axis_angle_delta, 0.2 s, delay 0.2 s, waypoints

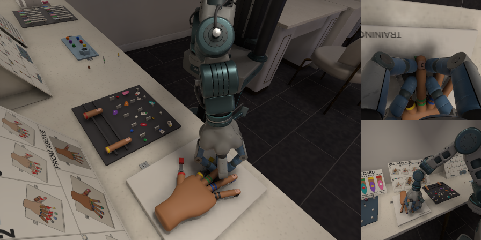R 526 314 33, 1 28 -96, 82 54 17, 23, tips 0 -20 155, 21 0 156, 0 22 155, -21 0 154. Base. Camera 860 379 510, -60 -38 -70, -61 79 9

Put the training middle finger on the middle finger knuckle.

position: -0.1 -0.4 2.2; rotation: -0.16 0.99 -0.07 1.0; gripper: 2.8; thumb: 0.0 -0.2 0.0; index: 0.2 0.0 0.0; middle: 0.0 0.2 0.0; ring: -0.2 0.0 0.0
base: 0.1 0.0 0.1
